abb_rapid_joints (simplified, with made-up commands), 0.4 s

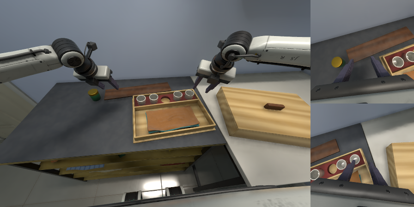R joints 111 54 -111 107 -101 72 -100, 546 -286 122, 40 -7 -92, -41 -90 -11, 55. L joints 97 44 -96 98 72 -68 50, 608 193 120, 49 -8 -87, -15 -99 0, 67. Torso joints 282. Base. Camera 149 -8 470, 67 -6 -74, -10 -100 0
T_ROB_R: MoveAbsJ [111.5,54.1,-111.4,106.7,-100.6,71.9,-99.8], v10, fine, tool0;
T_ROB_R: g_MoveTo 55.1;
T_ROB_L: MoveAbsJ [96.6,43.8,-95.7,97.5,72.3,-67.7,49.9], v10, fine, tool0;
T_ROB_L: g_MoveTo 66.9;
Set_torso [282.2];
Set_base [0.0,0.0,0.0];

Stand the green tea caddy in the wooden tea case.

T_ROB_R: MoveAbsJ [114.1,64.4,-112.0,102.7,-94.2,80.0,-89.1], v300, fine, tool0;
T_ROB_R: g_MoveTo 52.1;
T_ROB_L: MoveAbsJ [94.6,52.9,-94.2,89.4,77.8,-63.5,31.2], v300, fine, tool0;
T_ROB_L: g_MoveTo 72.9;
Set_torso [285.3];
Set_base [0.0,0.1,0.0];
